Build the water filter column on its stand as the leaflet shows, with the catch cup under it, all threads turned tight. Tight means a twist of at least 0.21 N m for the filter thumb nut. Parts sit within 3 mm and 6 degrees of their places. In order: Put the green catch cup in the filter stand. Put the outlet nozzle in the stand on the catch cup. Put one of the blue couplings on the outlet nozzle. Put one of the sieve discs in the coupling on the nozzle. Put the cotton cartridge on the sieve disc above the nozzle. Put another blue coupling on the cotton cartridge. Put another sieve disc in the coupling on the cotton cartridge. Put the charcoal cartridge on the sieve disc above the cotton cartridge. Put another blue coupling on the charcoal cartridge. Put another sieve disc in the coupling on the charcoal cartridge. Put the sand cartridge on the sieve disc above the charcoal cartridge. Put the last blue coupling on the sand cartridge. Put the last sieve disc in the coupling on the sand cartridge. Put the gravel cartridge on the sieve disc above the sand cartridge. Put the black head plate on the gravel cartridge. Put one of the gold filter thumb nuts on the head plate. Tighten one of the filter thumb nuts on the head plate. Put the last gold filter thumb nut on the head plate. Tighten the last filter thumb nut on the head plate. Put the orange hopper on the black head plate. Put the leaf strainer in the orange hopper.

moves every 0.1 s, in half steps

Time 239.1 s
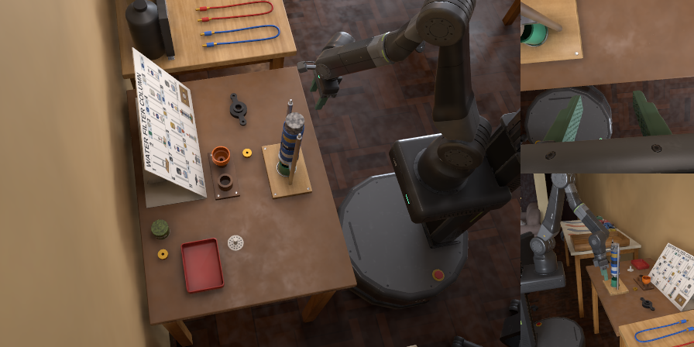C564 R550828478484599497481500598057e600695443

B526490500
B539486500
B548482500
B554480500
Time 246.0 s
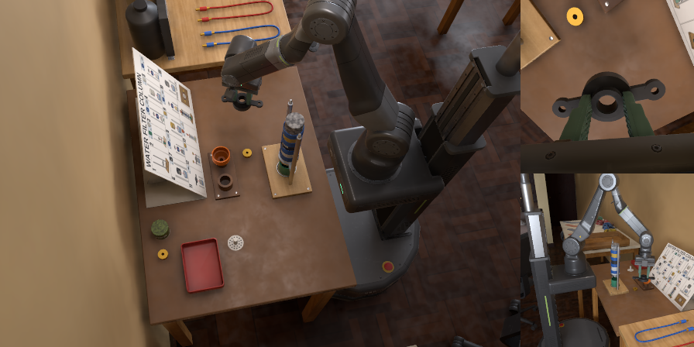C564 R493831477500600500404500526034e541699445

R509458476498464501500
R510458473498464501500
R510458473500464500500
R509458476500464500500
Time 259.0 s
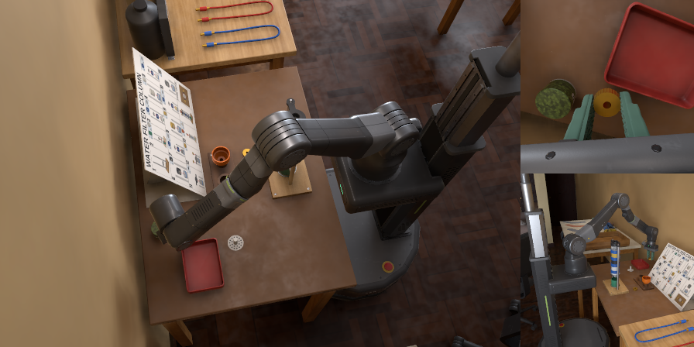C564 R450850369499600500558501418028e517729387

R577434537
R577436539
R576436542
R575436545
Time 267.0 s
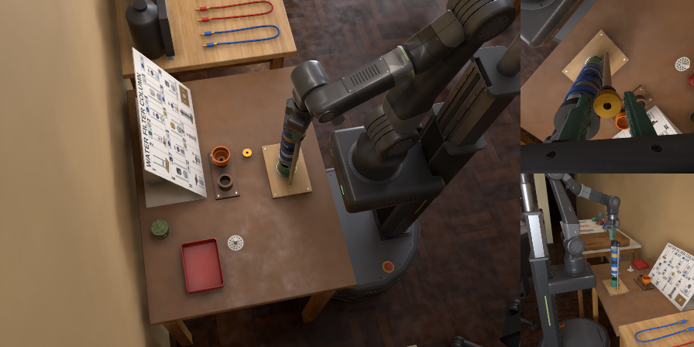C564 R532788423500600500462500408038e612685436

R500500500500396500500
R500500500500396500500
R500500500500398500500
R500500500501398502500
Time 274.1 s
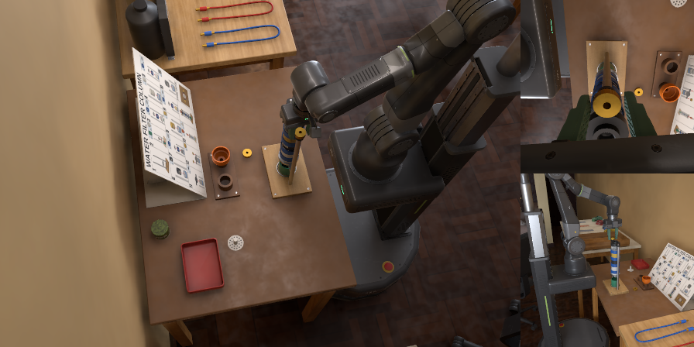C564 R532789423500600500407500462038e612685436

R500500500500398500500
R500500500500398500500
R500500500500396500500
R500500500500396500500
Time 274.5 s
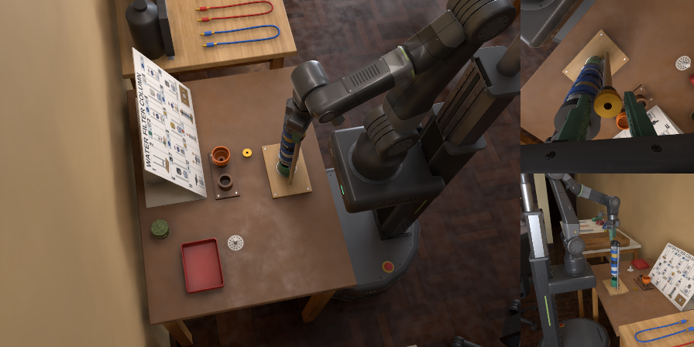C564 R532789423500600500461500408038e612685436

R499500498500396500500
R499500498500396500500
R500500500500396500500
R498500501500396500500
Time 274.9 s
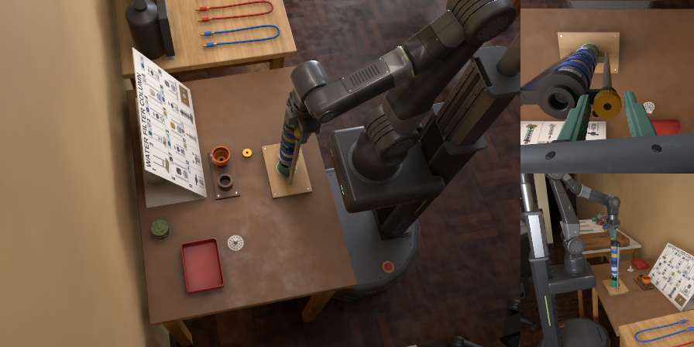C564 R532789423500600499537499407038e612685436

R498500501500396500500
R500500500501396502500
R500500500501396502500
R500500500500396500500
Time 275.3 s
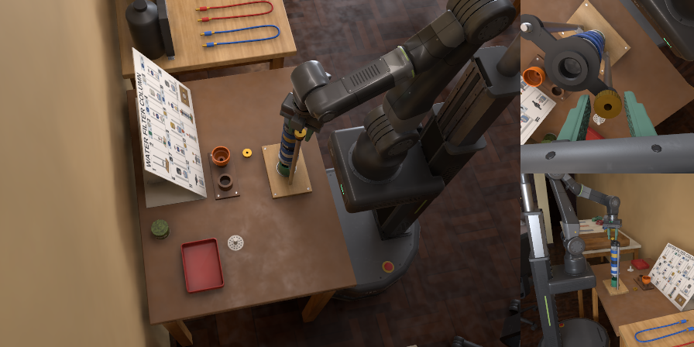C564 R532789423500600500592500461038e612685436

R500500500500398500500
R500500500500398500500
R500500500501396502500
R500500500501396502500
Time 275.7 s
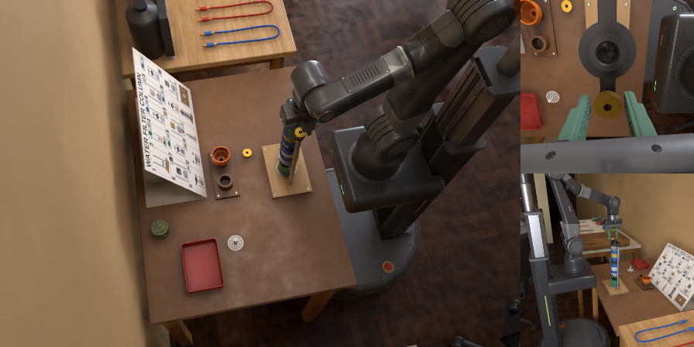C564 R532789423500600500593500536038e612685436

R500500500500396500500
R500500500500396500500
R500500500500396500500
R500498500501396502500
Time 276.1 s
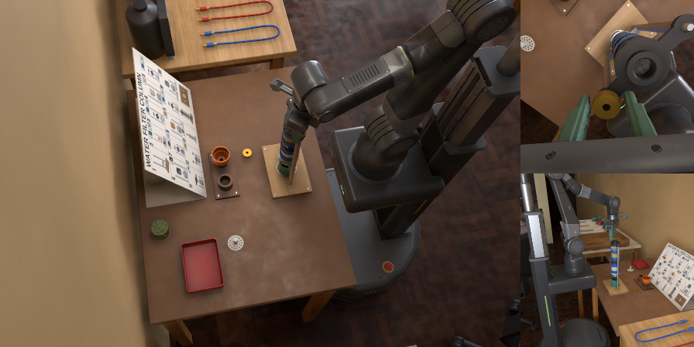C564 R532789423500600500540500592038e612685436

R497498499501396502500
R500500500500404500500
R500500500500440500500
hold
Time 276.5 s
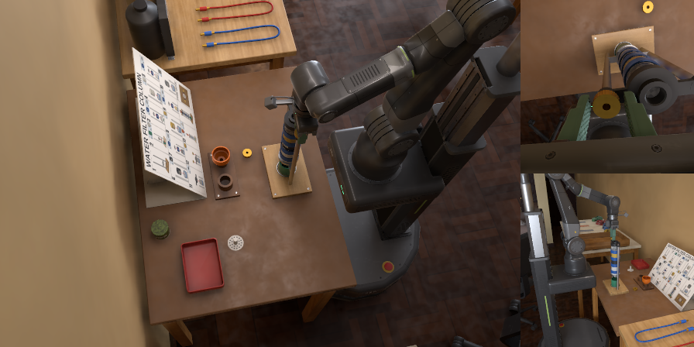C564 R532788423500600500485500599038e612685436

hold
R500500500500500500482
hold
hold
hold
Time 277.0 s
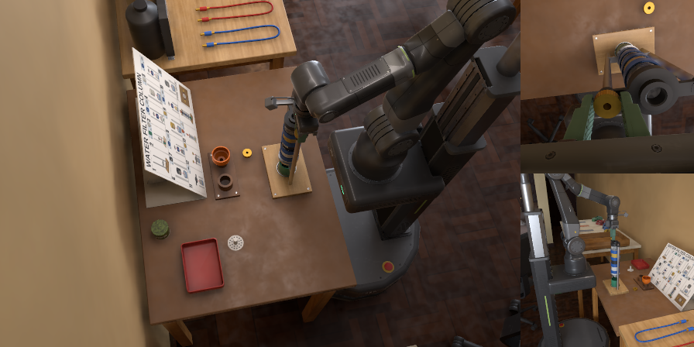C564 R532788423500600500485500599029e612685436

hold
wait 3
R498500501500544500500
R498500501500588500500
R498500501500602500500
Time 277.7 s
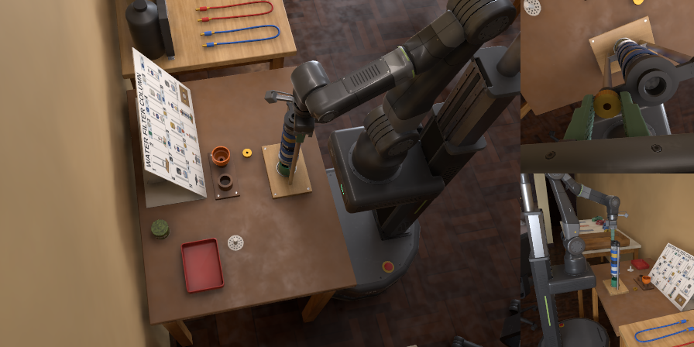C564 R532789423500600500517500599029e612685436

R498500501499604498500
R498500501499604498500
R498500501500604500500
R498500501500604500500
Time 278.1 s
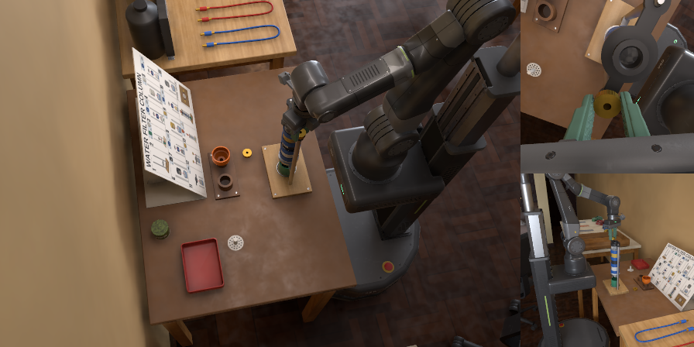C564 R532789423500600499582500558029e612685436

R498500501500604500500
R498500501500604500500
R498500501500604500500
R498500501500604500500
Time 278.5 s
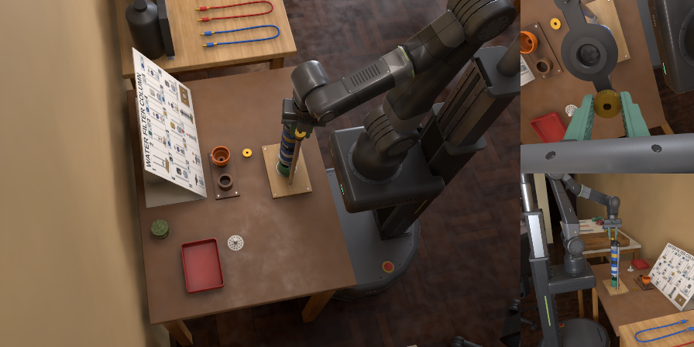C564 R532789423500600500599500483029e612685436

R498500501500602500500
R498500501499602498500
R498500501499604498500
R498500501500604500500
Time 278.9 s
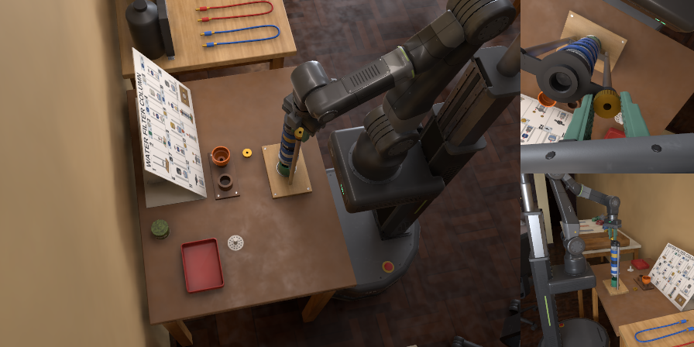C564 R532789423500600500559500419029e612685436

R498500501500604500500
R498500501500604500500
R498500501500604500500
R498500501500604500500
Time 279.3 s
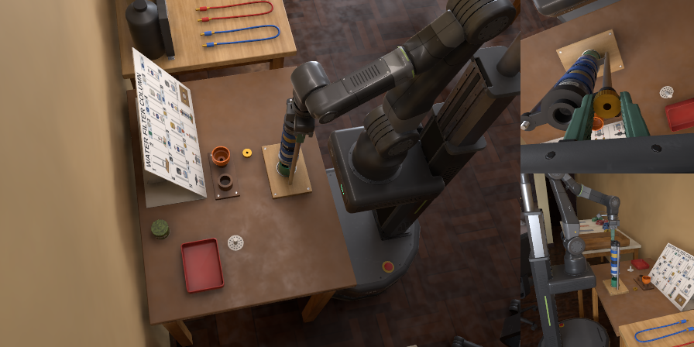C564 R532789423500600500485500401029e612685436

R498500501500604500500
R498500501500604500500
R498500501500604500500
R498500501500604500500
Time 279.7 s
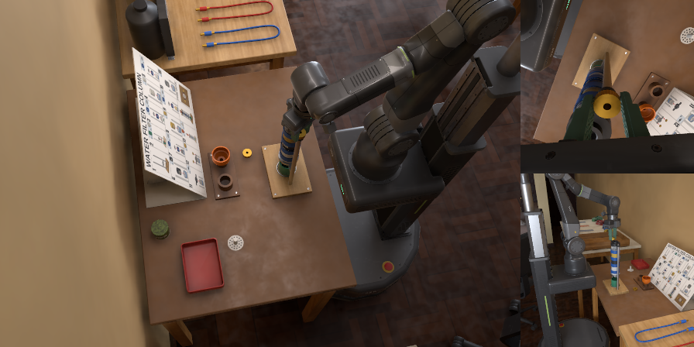C564 R532789423500600500419500441029e612685436

R498500501498604501500
R498500501498604501500
R498500501500604500500
R498500501500604500500
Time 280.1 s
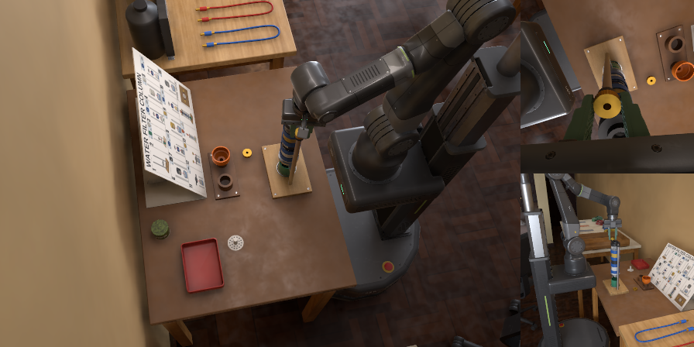C564 R532789423500600500401500515029e612685436

R498500501500604500500
R498500501500604500500
R498500501500596500510
R498500501500560500509
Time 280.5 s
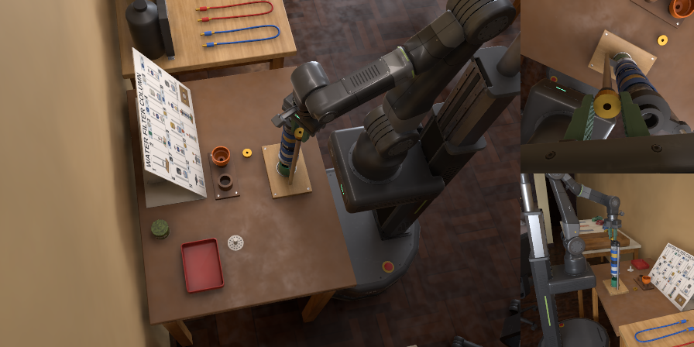C564 R532789423500600500439500579029e612685436

hold
hold
R500500500500492500500
R500500500500456500500
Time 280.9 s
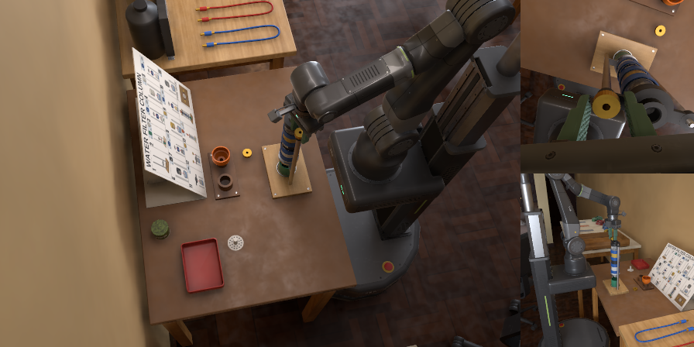C564 R532789423500600500445500583038e612685436

R500500500500418500500
R500500500500400500500
R500500500500396500500
R500500500500396500500
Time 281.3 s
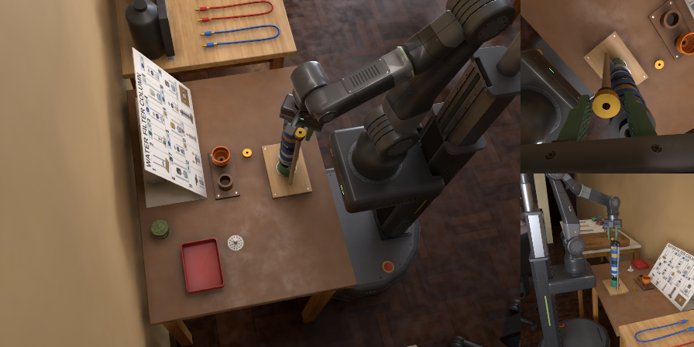C564 R532789423500600500404500529038e612685436

R500500500500396500500
R500500500500396500500
R500500500500398500500
R500500500500398500500
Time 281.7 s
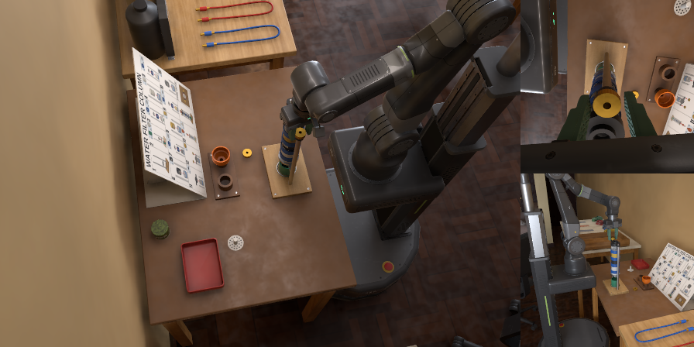C564 R532789423500600500411500453038e612685436

R500500500500396500500
R500500500500396500500
R500500500500396500500
R499500498500396500500
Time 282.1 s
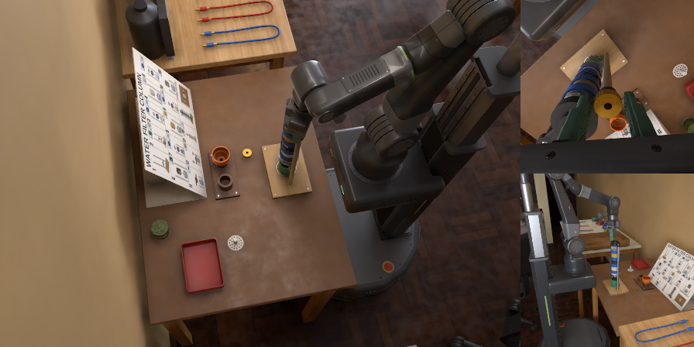C564 R532789423500600499470499405038e612685436

R499500498501396502500
R500500500501396502500
R501500502502396499500
R498500501502396499500
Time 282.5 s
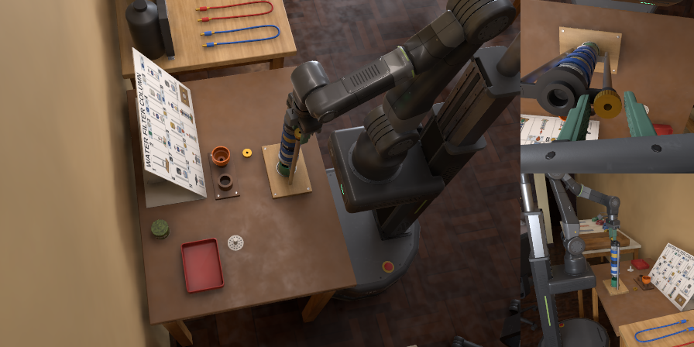C564 R532789423500600500546500411038e612685436

R497500499500396500500
R500500500500398500500
R500500500500398500500
R500500500500396500500
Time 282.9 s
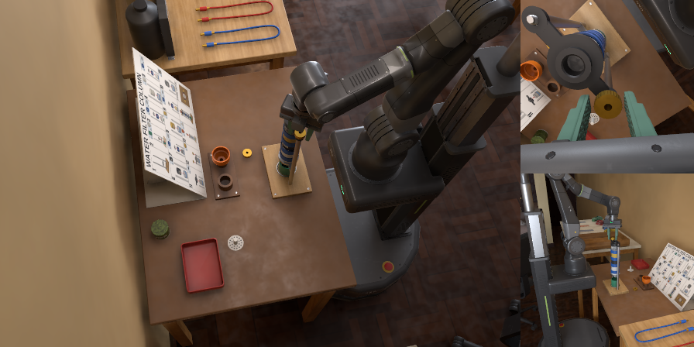C564 R532789423500600500595500469038e611685436

R500500500500396500500
R500500500500396500500
R500500500501396502500
R500500500501396502500
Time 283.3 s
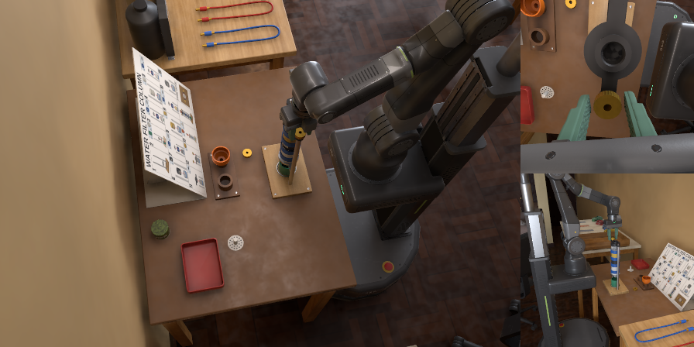C564 R532789423500600500589500545038e612685436

R500498500500396500500
R500500500500396500500
R500500500500396500500
R500500500500396500500
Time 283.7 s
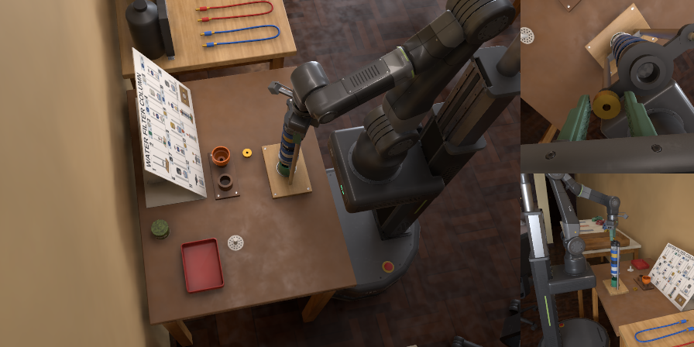C564 R532789423500600500531500595038e612685436

R499500498500404500500
R500500500500440500500
hold
hold
